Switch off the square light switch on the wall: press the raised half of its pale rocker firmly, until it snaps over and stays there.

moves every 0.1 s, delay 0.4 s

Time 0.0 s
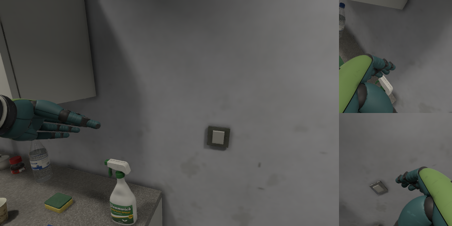C515 R584518291425534556559496581096t515488623i521606624m504606625r487607622l472604602e626581214 L453527332570543557567487427096t515512623i521394624m504394625r487393622l472396602e369556281

hold
Rt507504501i500503499m500501500
Rt537527501i501509496m500509499r500504499
Rt557557487i503525486m500522495r499513495l497504497
Rt549581466i505530479m500538483r497528485l494509493
Rt509585453i504527478m500534480r496530480l490516486
Rt485559465i503515485m501521484l491516485
Rt480530482i501505495m501508492r498509492l495507493
Rt488510495i501503497m500501499l498502497
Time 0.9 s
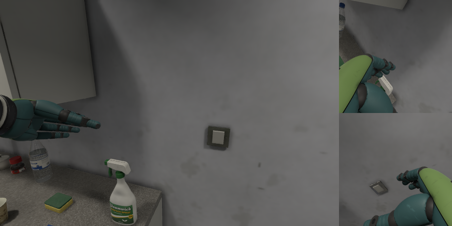C515 R584518291425534556559496581081t566527618i523622616m504624622r487616618l470606602e626581214 L453527332570543557567487427096t515512623i521394624m504394625r487393622l472396602e369556281

Rt495497507i501494506m500470519r500488510l499498501
Rt491489513i502482514m500415516r503439521l502475513
Rt484483516i502474518m501395473r506402492l511434504
Rt477483511i502479512m501427443r506416449l516424470
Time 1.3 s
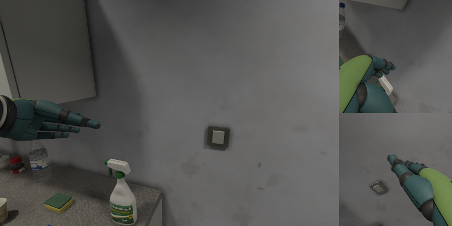C515 R584518291425534556559496581030t561601576i526639602m505652603r483643600l462619591e626581214 L453527332570543557567487427096t515512623i521394624m504394625r487393622l472396602e369556281

Rt483488506i501488506r503461440l511453450
Rt491496500i500495502m500497481l506488462
Rt498498500m500500493l502501485
Rt500497500m500501495
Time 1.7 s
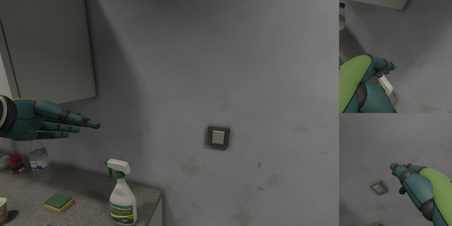C515 R584518291425534556559496581000t550591590i528622616m505565616r487577619l467585606e626581214 L453527332570543557567487427096t515512623i521394624m504394625r487393622l472396602e369556281

R497503503501501499500l501500498
R492507508501503498500
R485514515502505495500
R478521523504507493500
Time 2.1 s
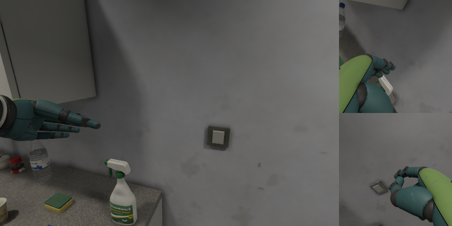C515 R584518291425534556559496581000t533581594i529610622m505539568r490538559l477537556e626581214 L453527332570543557567487427096t515512623i521394624m504394625r487393622l472396602e369556281

R473526529505509492500
R471528531506509491500
R472527531506510491500
R473527532506510491500
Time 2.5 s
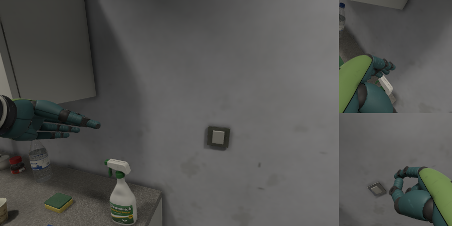C515 R581521295429536560562492578000t533578594i529610622m505540564r490538559l478537555e626583215 L453527332570543557567487427096t515512623i521394624m504394625r487393622l472396602e369556281

R474528534506510491500
R475527534506510491500
R475527534505510491500
R475527535505510490500
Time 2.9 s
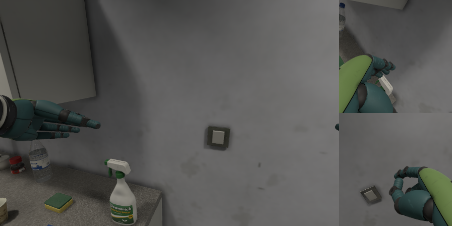C515 R570533308443539572570477568000t533578595i529610622m505540564r490538559l478537555e622588223 L453527332570543557567487427096t515512623i521394624m504394625r487393622l472396602e369556281

R477526536506510490500
R478526536506510491500e474513524
R479526537506510491500e474510523
R480525538506510491500e472509523
